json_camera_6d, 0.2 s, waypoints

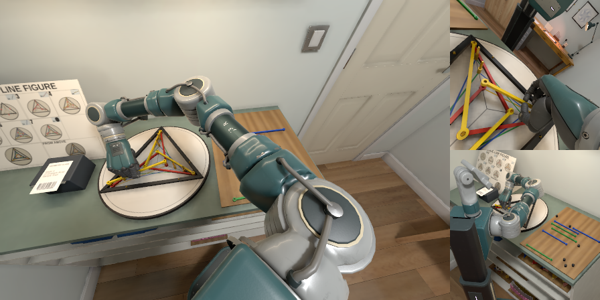R -316 86 548, 3 69 72, 38 66 -65, 0, tips 17 37 106, 19 53 108, 7 44 65, -10 41 59, -20 38 54. Base. Head -45 51. Camera 519, 0 -63 -78
{"arm": {"position": [-0.316, 0.086, 0.548], "rotation": [0.923, -0.299, 0.244, 0.384, 0.658, -0.648], "gripper": 0.000, "thumb": [0.017, 0.037, 0.106], "index": [0.019, 0.053, 0.108], "middle": [0.007, 0.044, 0.065], "ring": [-0.010, 0.041, 0.059], "little": [-0.020, 0.038, 0.054]}, "base": [0.000, 0.000, 0.000], "head": [-0.784, 0.892]}

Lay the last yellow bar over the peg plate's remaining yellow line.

{"arm": {"position": [-0.316, 0.091, 0.553], "rotation": [0.922, -0.299, 0.245, 0.385, 0.657, -0.648], "gripper": 0.000, "thumb": [0.020, 0.054, 0.095], "index": [0.022, 0.038, 0.096], "middle": [0.007, 0.044, 0.065], "ring": [-0.010, 0.040, 0.059], "little": [-0.019, 0.038, 0.055]}, "base": [0.000, 0.000, 0.000], "head": [-0.782, 0.891]}
